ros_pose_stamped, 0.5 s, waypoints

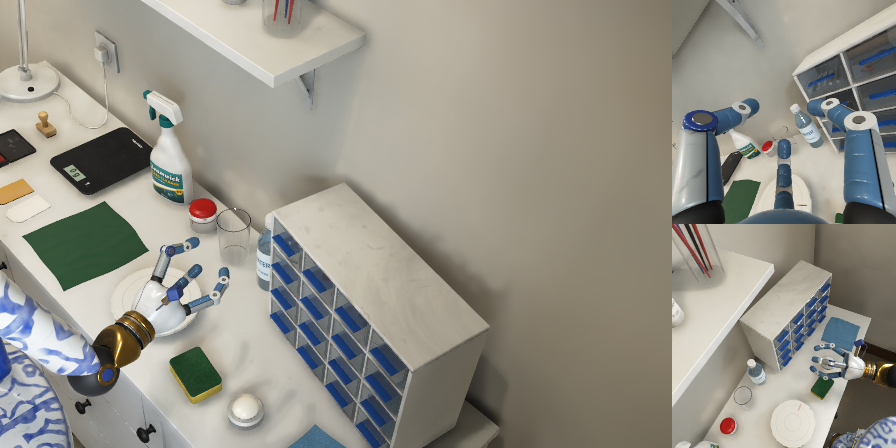R 178 452 284, -22 97 5, 45 14 -88, 61, tips 0 -40 146, 33 19 147, -33 19 147. Camera 887 -58 1222, -47 55 -69, 71 70 8
pose: {position: {x: 0.1783, y: 0.4518, z: 0.2836}, orientation: {x: -0.648, y: -0.239, z: -0.095, w: 0.717}}
gripper: {position: 0.0613}
thumb: {thumb_x: 0.0000, thumb_y: -0.0401, thumb_z: 0.1465}
index: {index_x: 0.0325, index_y: 0.0193, index_z: 0.1468}
middle: {middle_x: -0.0328, middle_y: 0.0193, middle_z: 0.1467}

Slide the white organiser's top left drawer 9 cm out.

pose: {position: {x: 0.2065, y: 0.5221, z: 0.2580}, orientation: {x: -0.705, y: 0.042, z: -0.047, w: 0.706}}
gripper: {position: 0.0623}
thumb: {thumb_x: 0.0000, thumb_y: -0.0391, thumb_z: 0.1464}
index: {index_x: 0.0336, index_y: 0.0200, index_z: 0.1469}
middle: {middle_x: -0.0340, middle_y: 0.0200, middle_z: 0.1469}
